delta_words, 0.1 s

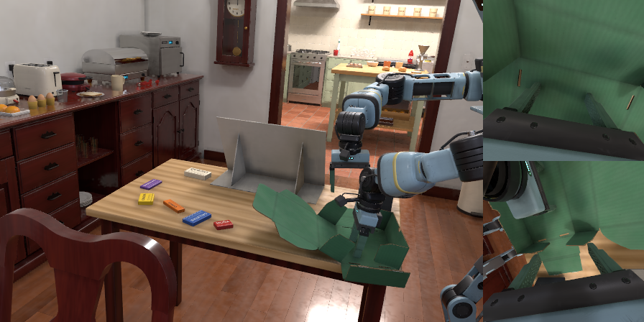R 365 481 1229, 10 99 -2, -97 10 20, 89. L 366 603 1091, -14 99 2, 13 0 99, 85. Base. Camera 619, 2 32 95, 100 -5 0

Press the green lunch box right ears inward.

R left 2 down 1 tipaway 0 L right 1 down 14 near 1 tipaway 0 open 1 B500500500
